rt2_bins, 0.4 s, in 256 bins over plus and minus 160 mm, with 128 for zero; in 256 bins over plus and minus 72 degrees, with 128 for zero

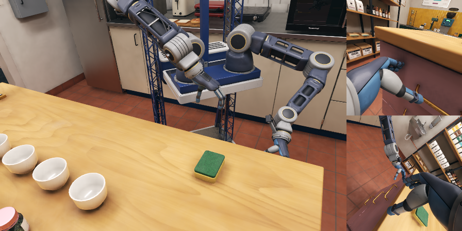R 576 -195 1009, -1 -1 -100, 65 76 -1, 72, tips 13 -3 105, 18 82 106, 4 82 106, -10 82 102. L 757 -57 810, 12 -86 -50, -99 -14 1, 81, tips 13 10 103, 17 -89 104, 4 -90 105, -10 -90 102. Camera 1257 -499 1456, -81 20 -56, 29 96 -7

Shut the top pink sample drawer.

0 128 128 128 128 128 128 26 128 128 128 128 128 128 128 128 128 128 128 128 134 123 128 128 128 128 0 128 128 128 128 128 128 128 128 128 128 128 128
